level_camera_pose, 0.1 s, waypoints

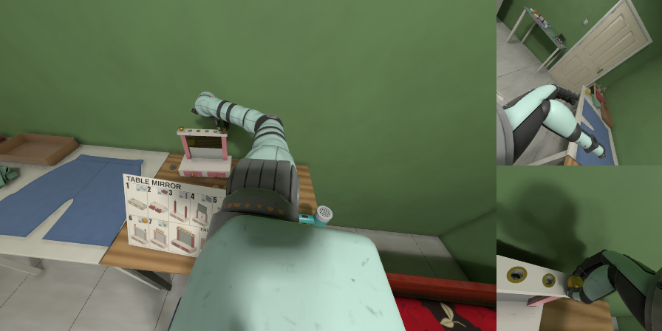R -104 468 717, 3 100 2, 52 -3 85, 20, tips 12 24 105, 18 56 105, 4 55 105. L -404 357 -122, -32 -1 95, 91 -29 31, 81, tips 13 10 103, 18 -89 104, 3 -89 105. Base. Head -80 45. Camera 720, 3 71 71, 100 -5 0
R474617429503600502552497585020t500500500i500500500m500500500 L399589220468499595591471531081t500500500i500500500m500500500 B500500500 E500500

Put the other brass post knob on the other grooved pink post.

R474617430504600500585497553006t502516496i499490497m500493497
